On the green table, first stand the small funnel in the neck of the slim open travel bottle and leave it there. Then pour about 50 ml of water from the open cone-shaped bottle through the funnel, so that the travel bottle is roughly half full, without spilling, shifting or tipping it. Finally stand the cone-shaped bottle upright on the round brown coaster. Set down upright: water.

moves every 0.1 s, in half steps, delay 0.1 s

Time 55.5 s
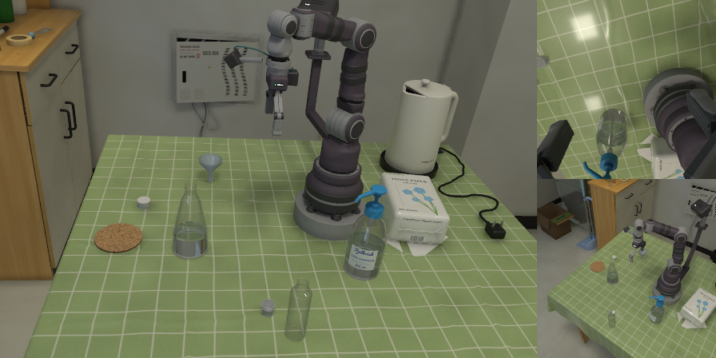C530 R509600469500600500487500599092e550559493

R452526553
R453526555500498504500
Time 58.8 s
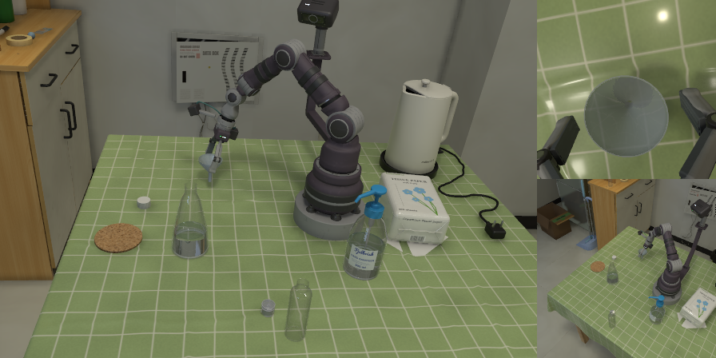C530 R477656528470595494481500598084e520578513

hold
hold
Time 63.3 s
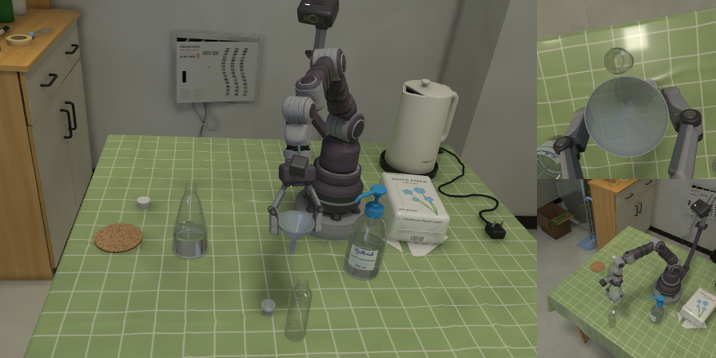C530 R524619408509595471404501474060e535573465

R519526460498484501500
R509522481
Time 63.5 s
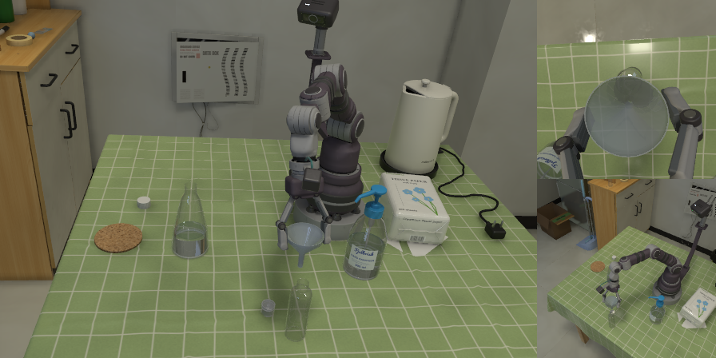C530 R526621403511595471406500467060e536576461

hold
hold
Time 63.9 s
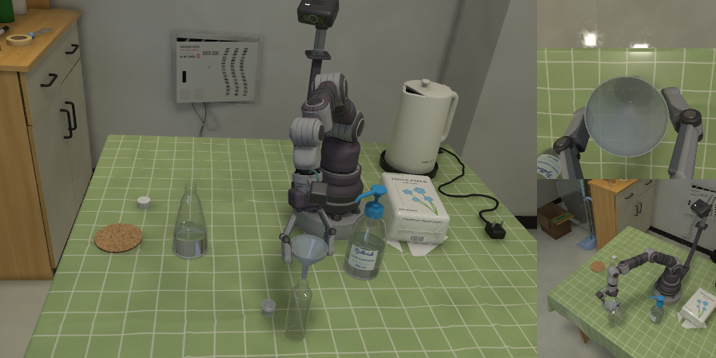C530 R527623401511595471406500465060e536577460

R501508502
R502518504
R502530504
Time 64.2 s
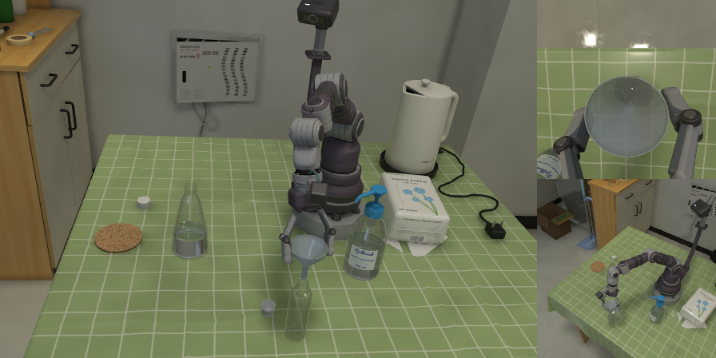C530 R527623401511595471406500465060e535577461

R501538502
R501540502
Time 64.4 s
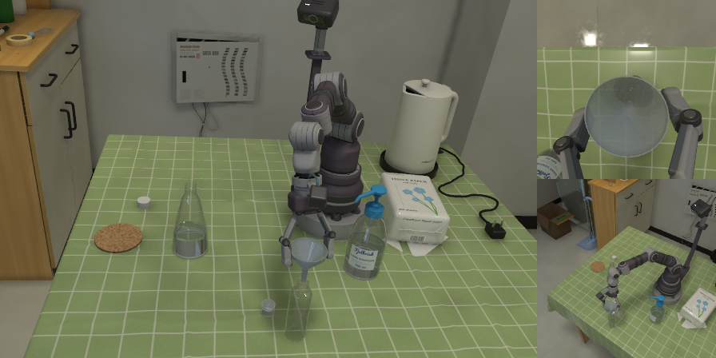C530 R527626401511595471406500465060e535577461

R500538500
R500530500
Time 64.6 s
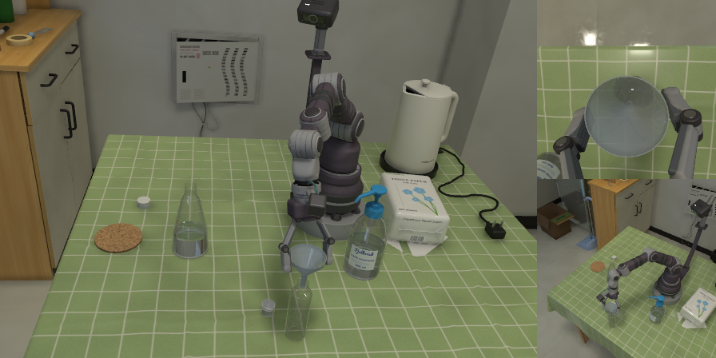C530 R527629401511595471406500465060e534578461

R500522500
hold
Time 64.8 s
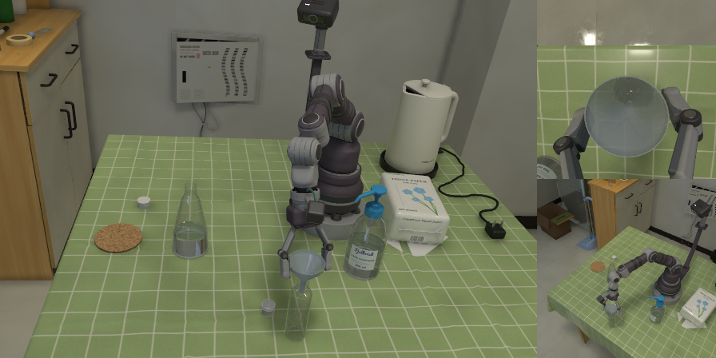C530 R527632401511595471406500465060e534578460

R500506500
hold
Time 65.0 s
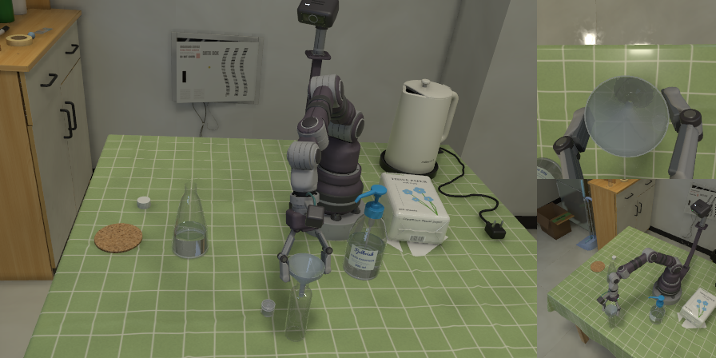C530 R527633401511595471406500465060e534578460

hold
hold
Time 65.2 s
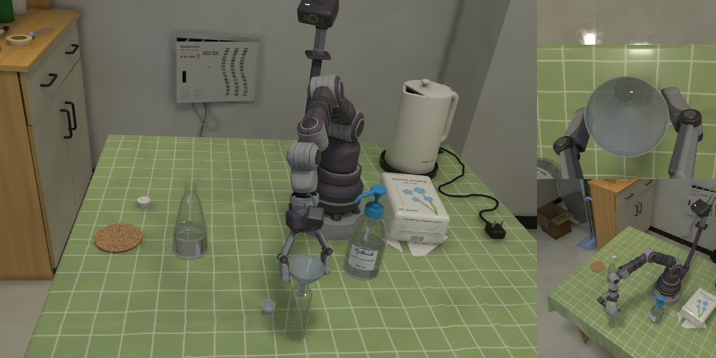C530 R527633401511595471406500465060e534578460

R500500500500500500518
hold
hold
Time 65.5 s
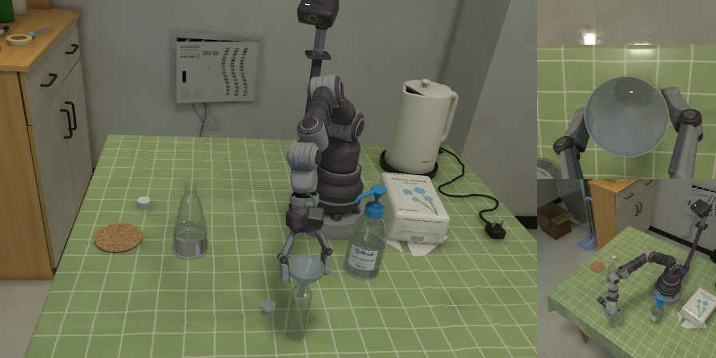C530 R527633401511595471406500465060e534578460

hold
hold
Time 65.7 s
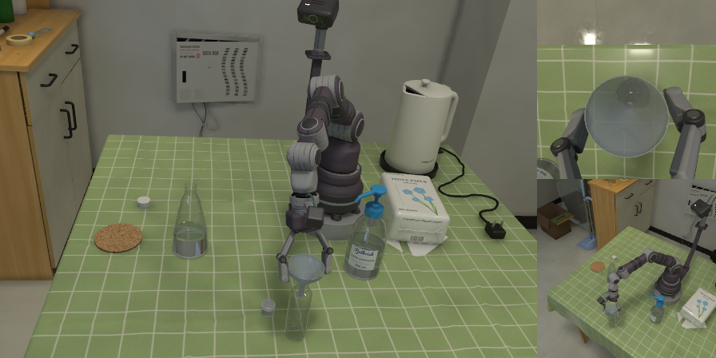C530 R527633401511595471406500465070e534578460

hold
hold
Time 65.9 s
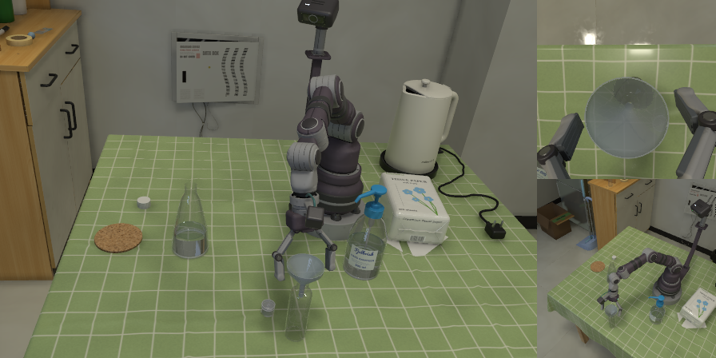C530 R527633401511595471406500465078e534578460

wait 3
R499488503
R497474508
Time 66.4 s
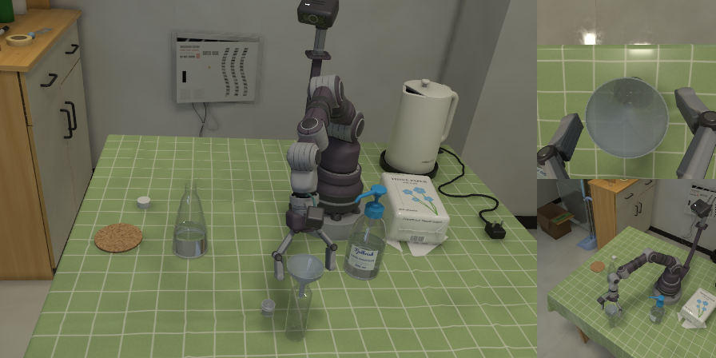C530 R527633401511595471406500465078e534578460

R493450519
R489432529498502501514
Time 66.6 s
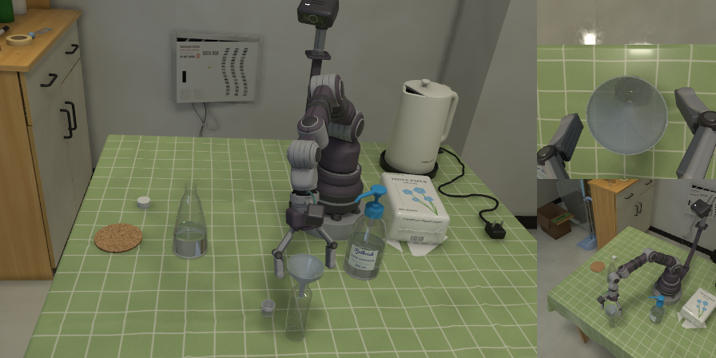C530 R527631402511595471406500465078e534576462

R487430548496506500500
R484442569491510500500
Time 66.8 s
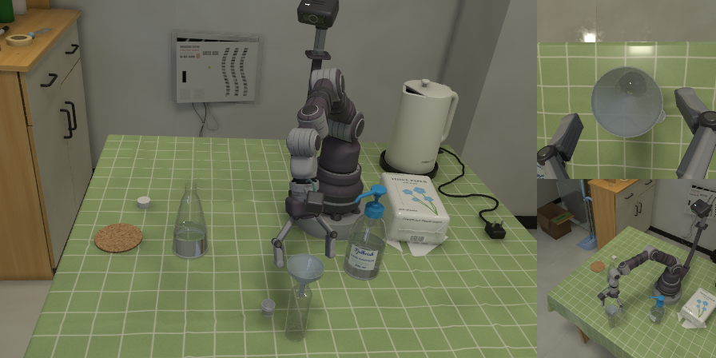C530 R526625405511595470406500465078e534573466

R480464595484514499500
R478484614479520499500
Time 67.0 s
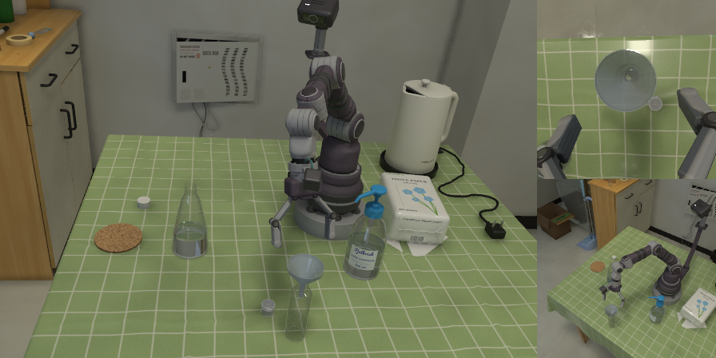C530 R525620411510594467405499468088e534567474

R475502626476524500500
R470512631475526498500
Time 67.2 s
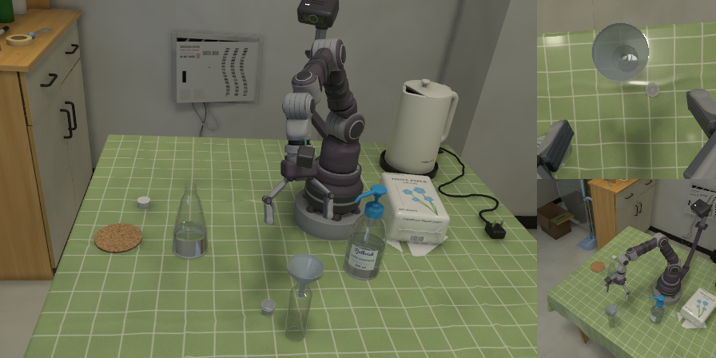C530 R523618420507591460404496474092e538562484

R463516630474528497500
R454518623471528496500
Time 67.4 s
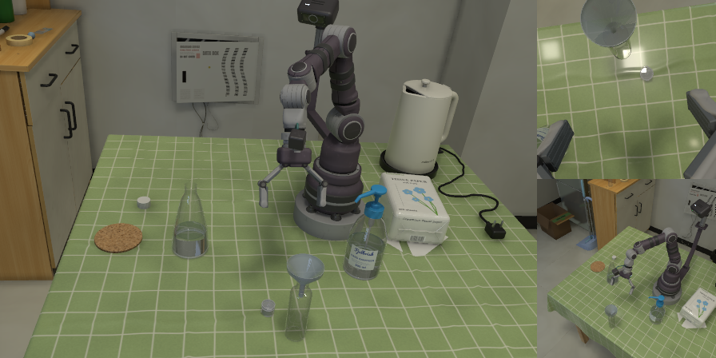C530 R520619431504588453402494481092e546560490

R443520615470530496500
R434524608468530497500
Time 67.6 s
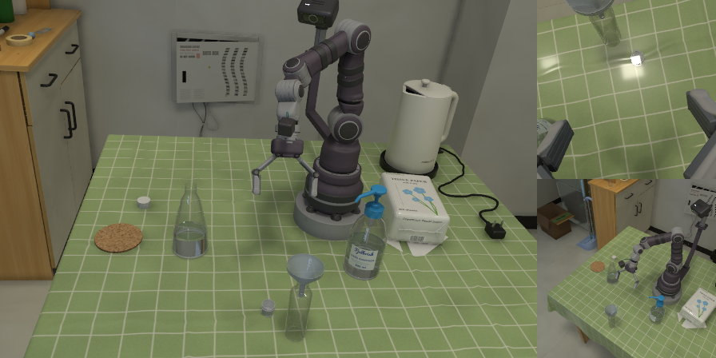C530 R517621442501584446401494490092e549559491

R422528603468530497500
R413534593469530499500
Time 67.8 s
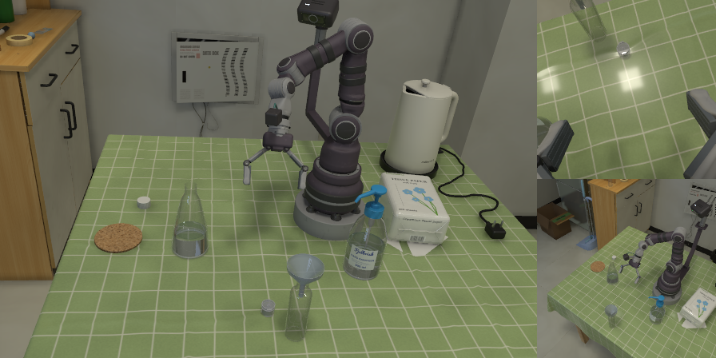C530 R511623451496579439400494499092e546560493

R402540583471530498500
R396546575471530500500
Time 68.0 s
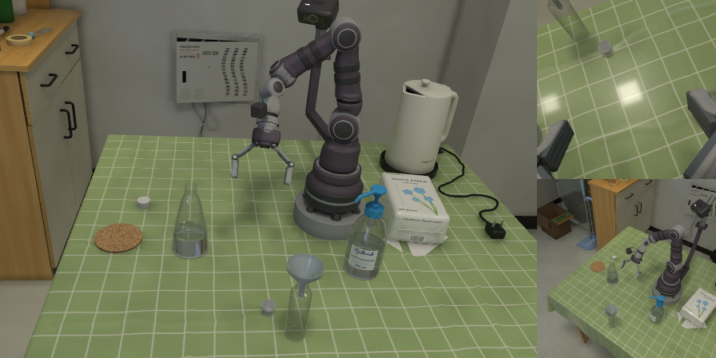C530 R504626458492573432400495507092e538562497

R391552564473528499500
R389556556473528499500
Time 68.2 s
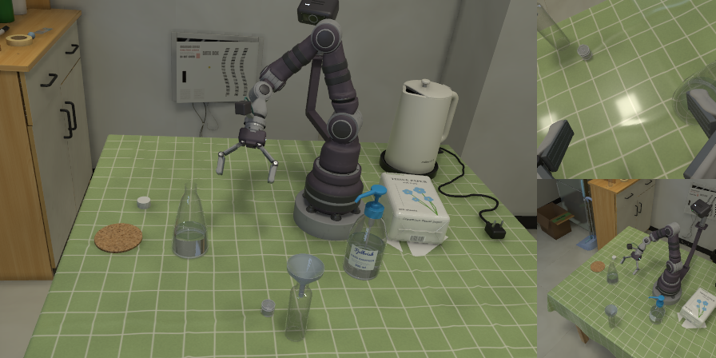C530 R496629464486567427401497516092e530566503

R399564538478524499500
R416570524482520500500
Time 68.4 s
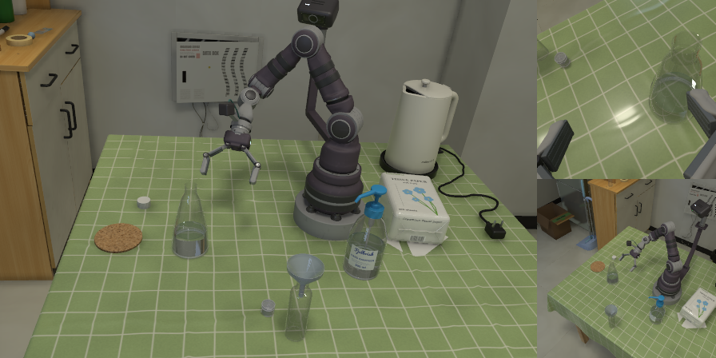C530 R487634469481561423403498523092e522573508

R442562509489514501500
R467550500
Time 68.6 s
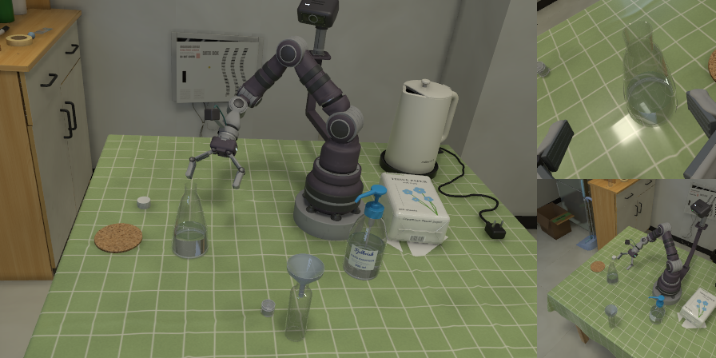C530 R480639471477557421404500528092e517579511

R485530496
hold
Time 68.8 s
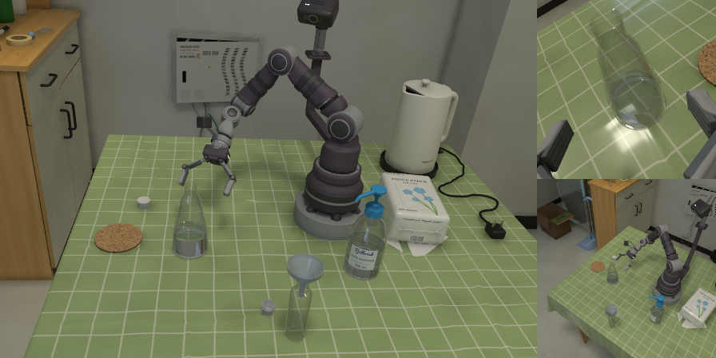C530 R477643471475556421405500530092e515582511

hold
hold
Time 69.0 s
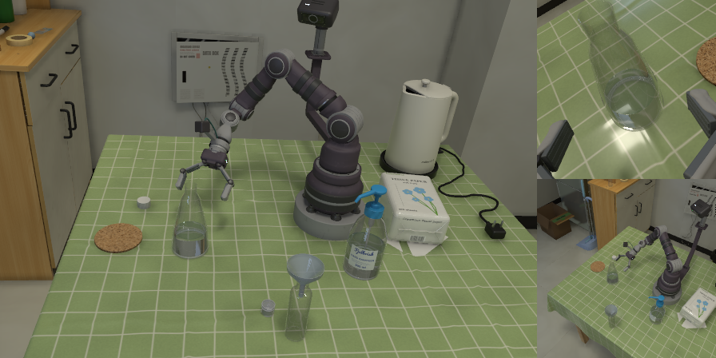C530 R477644471475556421405500530092e515583511

hold
R498506490
R494514478
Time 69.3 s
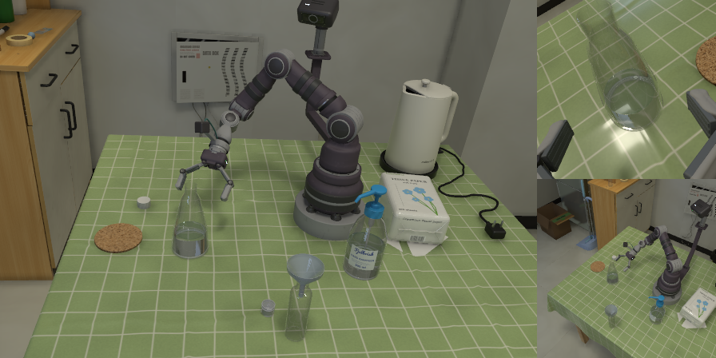C530 R477644471475556421405500531092e515583511

R489526463
R487534453
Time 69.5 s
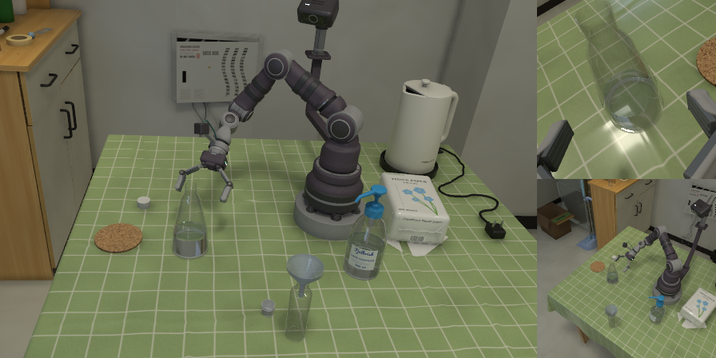C530 R476646469475556421405500531092e514584510

R485536449
R486536451
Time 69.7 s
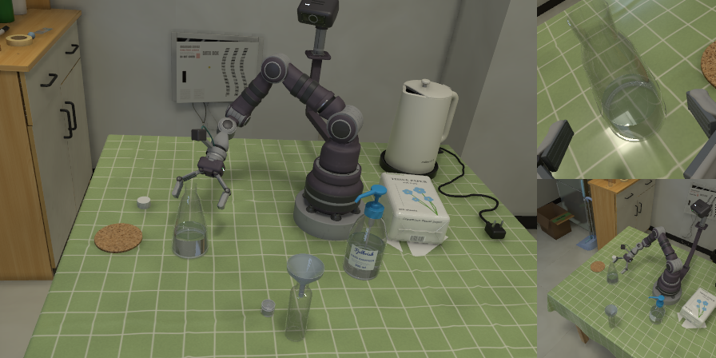C530 R475649465475556421405500531092e511587508

R487530458
R490524465
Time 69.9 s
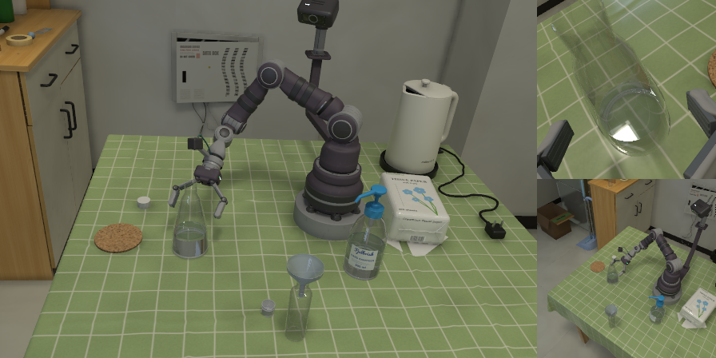C530 R474652460475556421405500530092e510589506

R493514477
R497508488
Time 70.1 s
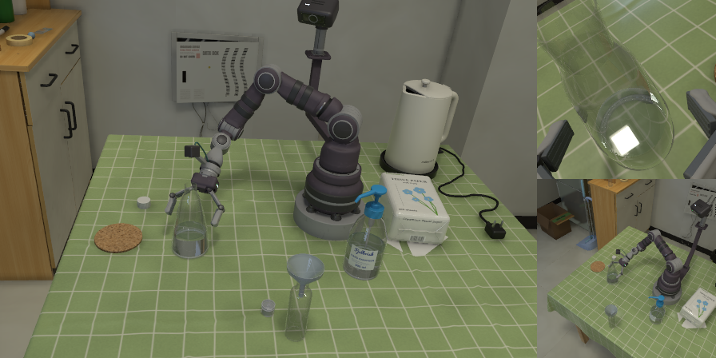C530 R473654458475556421405500531092e509591505

hold
R500500500500500500460
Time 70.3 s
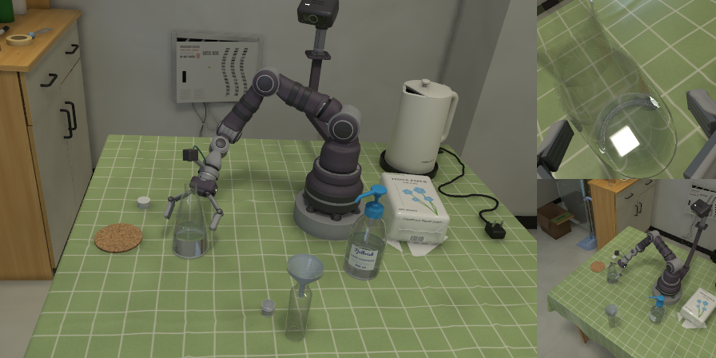C530 R473654457475556421405500531092e508591504

R501500502500500500460
R501500502500500500460
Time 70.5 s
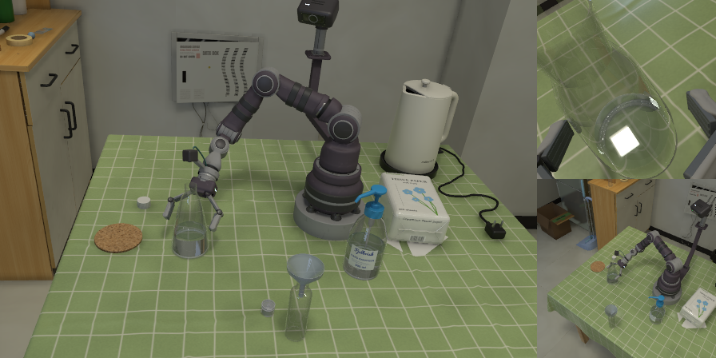C530 R473654457475556421405500531091e508591504

R500500500500500500460
R500500500500500500460
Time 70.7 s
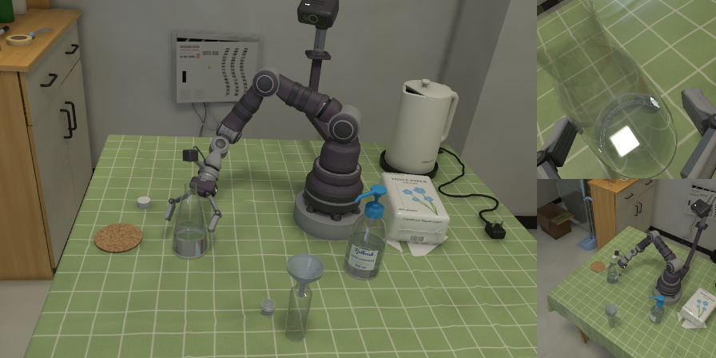C530 R473654457475556421405500531079e508591505

R500500500500500500460
R500500500500500500460
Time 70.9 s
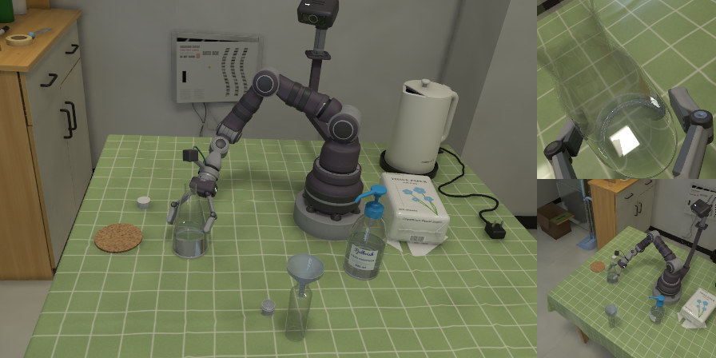C530 R473654457475556421405500531067e508591504

R500500500500500500490
R500500500500500500490
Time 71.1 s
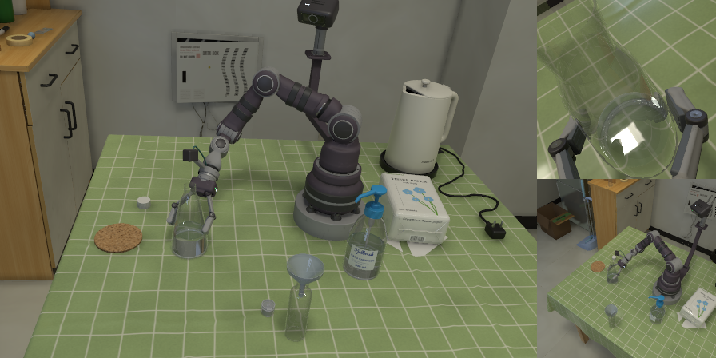C530 R473654457475556421405500531064e509591505

R500502500500500500490
R500502500500500500490
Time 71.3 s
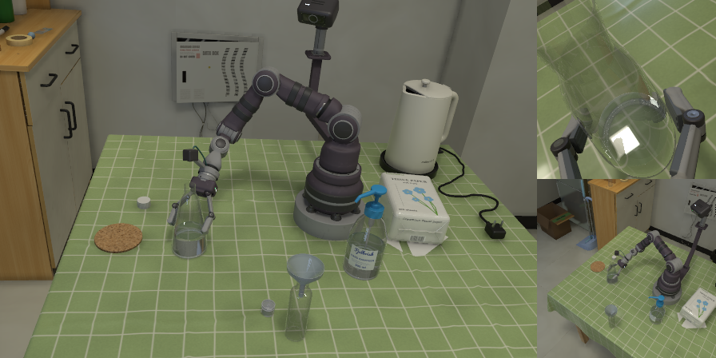C530 R473654457475556421405500531063e509591505

R500502500500500500490
hold
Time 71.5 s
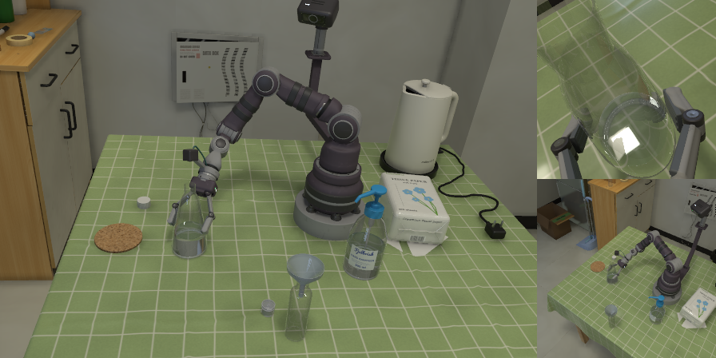C530 R473654457475556421405500531062e509591505

hold
hold
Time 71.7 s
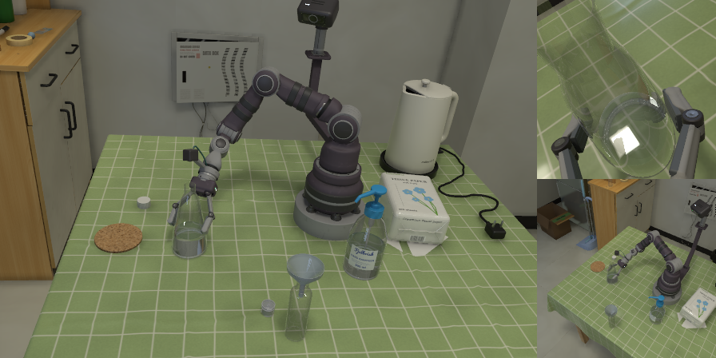C530 R473654457475556421405500531062e509591505

hold
R500492500
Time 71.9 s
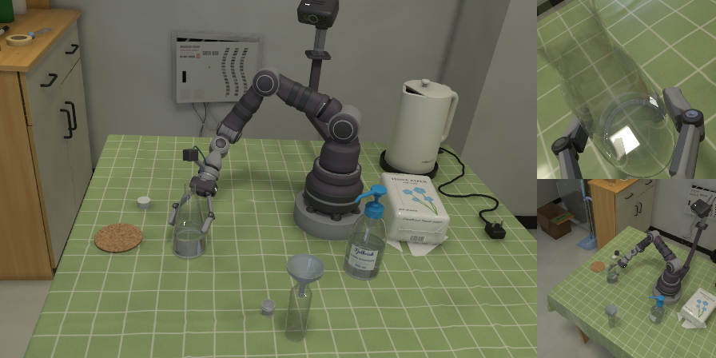C530 R473654457475556421405500531062e509591505

R499480498
R500454496
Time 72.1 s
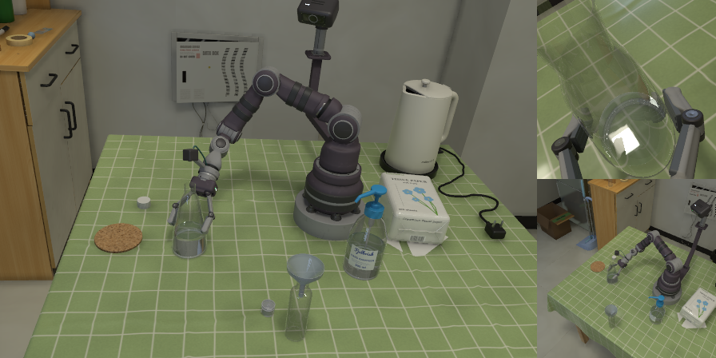C530 R473653457475556421405500531062e509590505

R504436489501496502500
R511430475501492506500
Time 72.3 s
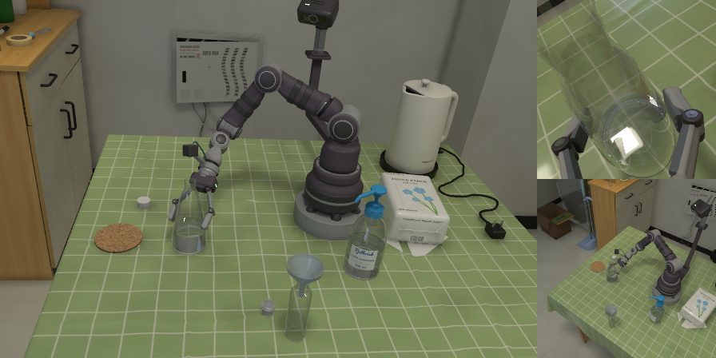C530 R473648456475556421405500530062e510586504

R520438458502486510500
R530456431502478514500
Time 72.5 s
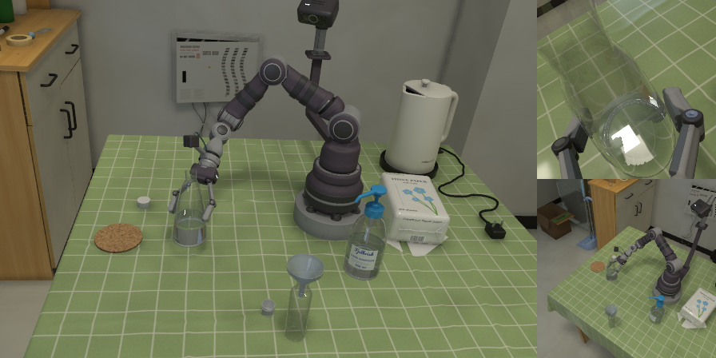C530 R474643453476556421404497527062e512582502

R538474412503472521500
R544486396503466525500
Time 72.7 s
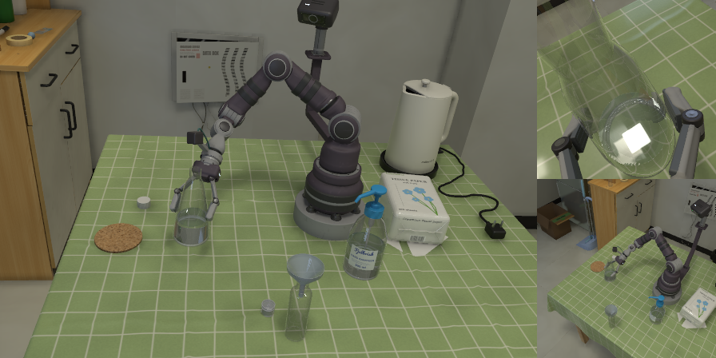C530 R477640447479556420402492520062e513580499

R548492389503464530500
R549492387501464530500
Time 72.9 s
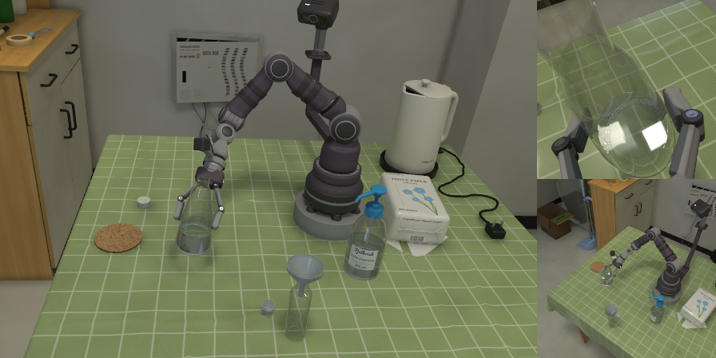C530 R480639437483555419402484510062e513580494

R550494389500464533500
R549492391498466534500
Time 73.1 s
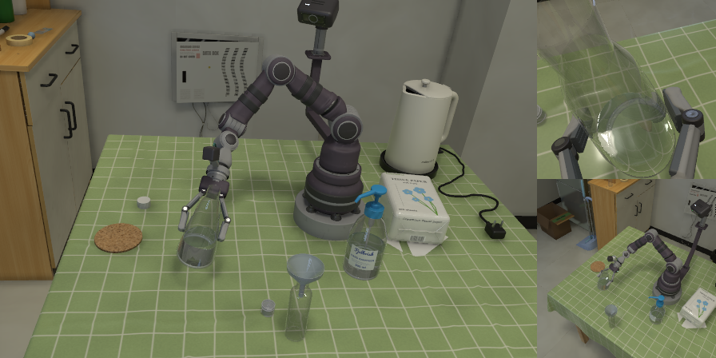C530 R484639428486554417403475500062e513580489

R548492394496466535500
R545494397495468536500
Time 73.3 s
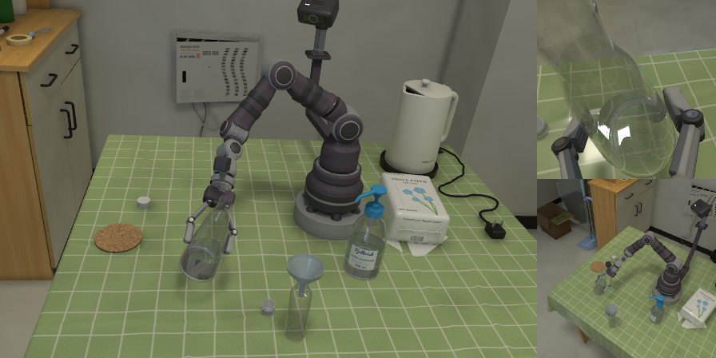C530 R488638419489553416407466490062e513581484

R544494400493470536500
R541494404493470536500
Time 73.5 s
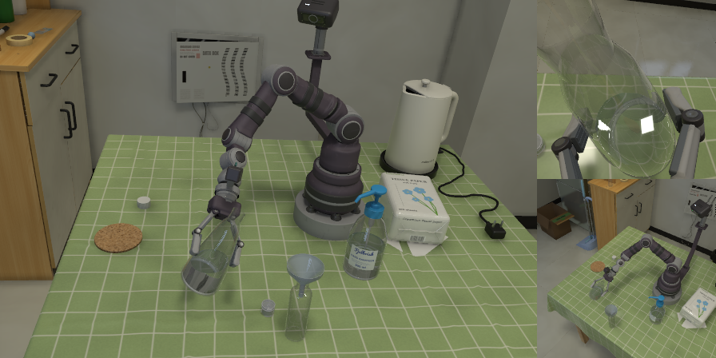C530 R491638410492550414412456483062e514583479

R540492406491470537500
R538492412489472538500
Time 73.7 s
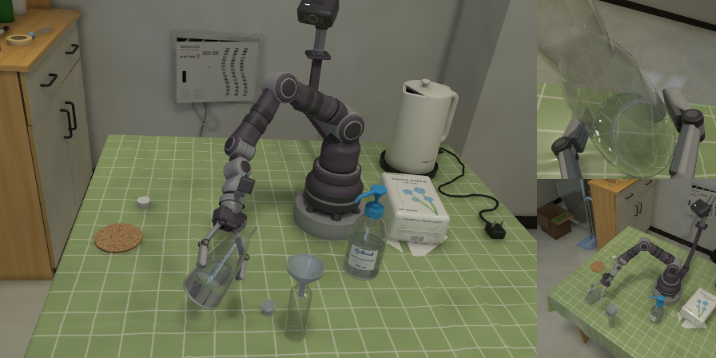C530 R495637402494548412419447476062e514585475

R535492420487476539500
R530492433485480540500
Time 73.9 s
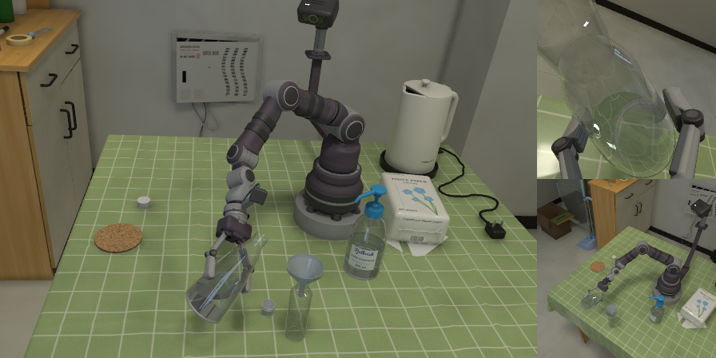C530 R498637395496545411427437472062e515587471

R525490449484484541500
R516486468482490542500
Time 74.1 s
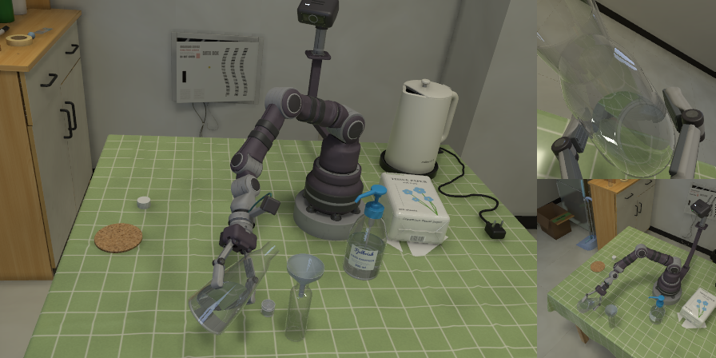C530 R500636390496540409437428471062e516589467

R512484483480494542500
R508482494480496542500
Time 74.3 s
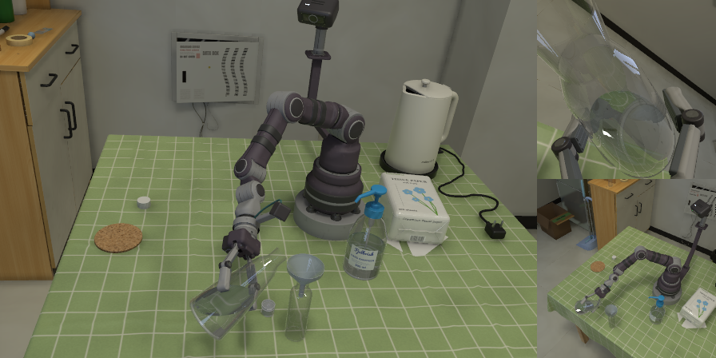C530 R501635388493535406447420474062e517589466

R506480499480498542500
R505480502479500541500
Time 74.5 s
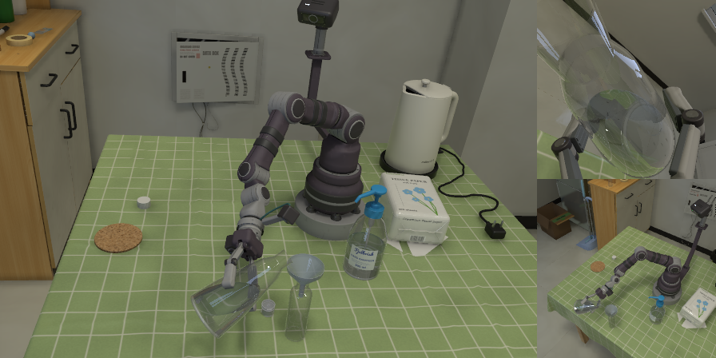C530 R502633388490528405457412478062e518589466

R504482503480500538500
R504484503483500530500
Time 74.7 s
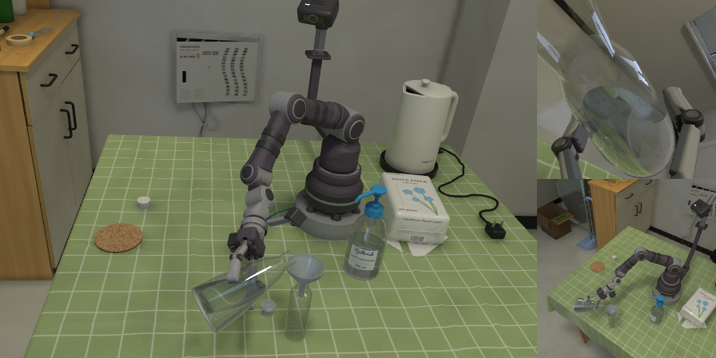C530 R502632388487522403468407484062e518589465

R504488503487500524500
R503492501
